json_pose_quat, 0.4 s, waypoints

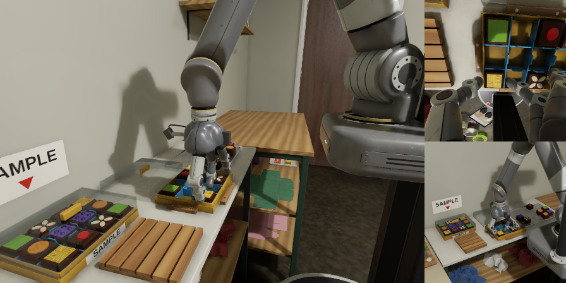R 438 138 53, 0 -3 -100, 2 -100 3, 48, tips 0 -37 176, 30 111 168, 0 34 178, -30 113 167. Camera 241 657 336, 31 -91 -28, -95 -32 0
{"arm": {"position": [0.438, 0.138, 0.053], "rotation": [0.016, 1.000, 0.009, 0.000], "gripper": 0.048, "thumb": [0.000, -0.037, 0.176], "index": [0.030, 0.111, 0.168], "middle": [0.000, 0.034, 0.178], "ring": [-0.030, 0.113, 0.167]}}

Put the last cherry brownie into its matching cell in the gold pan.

{"arm": {"position": [0.506, 0.007, 0.080], "rotation": [0.015, 0.998, 0.055, 0.002], "gripper": 0.053, "thumb": [0.000, -0.039, 0.176], "index": [0.030, 0.125, 0.158], "middle": [0.000, 0.036, 0.178], "ring": [-0.030, 0.126, 0.156]}}
